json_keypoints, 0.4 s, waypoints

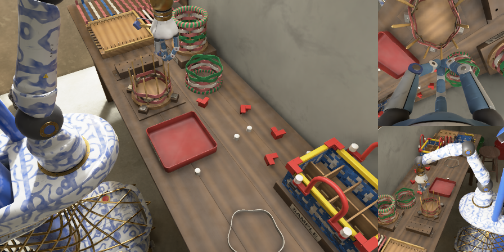R 497 142 189, 0 0 -100, 91 41 0, 0, tips 0 -8 147, 6 3 147, -6 3 147. Base. Camera 195 -593 757, 29 56 -77, 88 -48 -1
{"arm": {"points": [497.6, 141.8, 308.8, 488.3, 138.1, 188.8, 506.6, 146.2, 188.8], "thumb": [0.0, -8.0, 146.8], "index": [6.3, 3.4, 147.4], "middle": [-6.4, 3.4, 147.3]}, "base": [0.0, 0.0, 0.000]}

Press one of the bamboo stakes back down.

{"arm": {"points": [499.1, 142.4, 294.3, 489.7, 138.7, 174.3, 508.0, 146.9, 174.3], "thumb": [0.0, -4.5, 145.0], "index": [-0.4, -0.1, 143.8], "middle": [0.1, -0.2, 143.7]}, "base": [-0.2, 0.0, 0.000]}
